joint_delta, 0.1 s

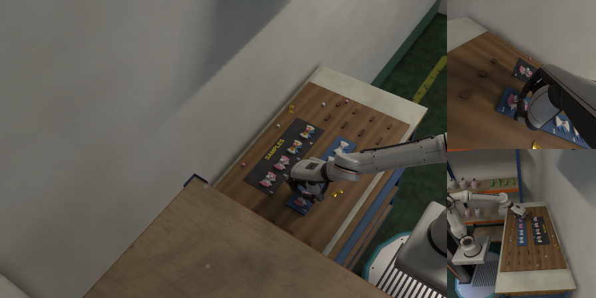R joints -31 -5 118 -42 44 45, 539 234 883, 1 6 -100, 100 -8 0, 0, tips 24 52 155, 26 81 157, 9 64 89, -14 60 80, -31 59 73. Torso joints 318. Base. Camera 72 996 2332, 45 -42 -79, -78 -62 -12

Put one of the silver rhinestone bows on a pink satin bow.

R500502505497494508500t501506497i501494497m500500500r500500500l501499501 B500500500
